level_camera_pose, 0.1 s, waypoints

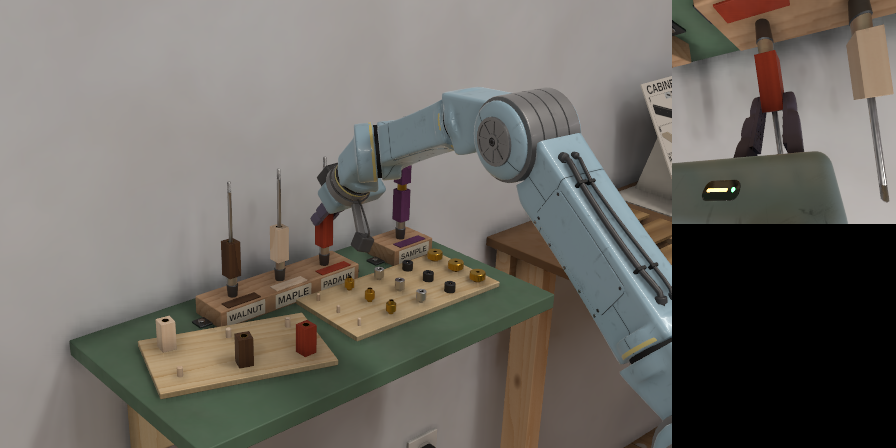R -18 602 1461, -43 74 51, -76 1 -65, 20. Base. Camera 1598, 0 39 92, 100 -1 0
R495650615457574551424501435020 B500500500

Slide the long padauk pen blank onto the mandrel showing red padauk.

R495651615458575551424501435030
